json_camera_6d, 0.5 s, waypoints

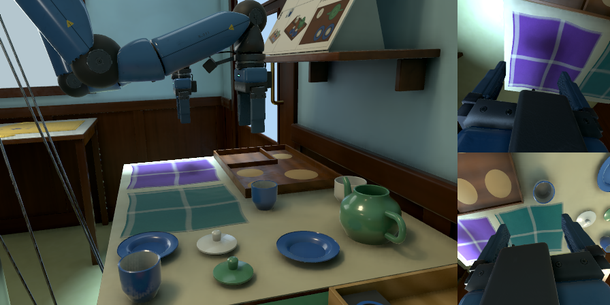R 50 -65 809, 3 97 24, 22 23 -95, 94. L -145 -114 1150, 3 97 24, 22 23 -95, 94. Base. Camera 1088, -3 -97 -24
{"right": {"position": [0.050, -0.065, 0.809], "rotation": [0.975, -0.085, 0.207, 0.221, 0.228, -0.948], "gripper": 0.094}, "left": {"position": [-0.145, -0.114, 1.150], "rotation": [0.974, -0.086, 0.208, 0.223, 0.227, -0.948], "gripper": 0.094}, "base": [0.000, 0.000, 0.000]}

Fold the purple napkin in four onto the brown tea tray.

{"right": {"position": [0.050, -0.065, 0.807], "rotation": [0.975, -0.086, 0.207, 0.221, 0.230, -0.948], "gripper": 0.094}, "left": {"position": [-0.145, -0.114, 1.148], "rotation": [0.974, -0.087, 0.208, 0.223, 0.229, -0.948], "gripper": 0.094}, "base": [0.016, 0.029, -0.002]}
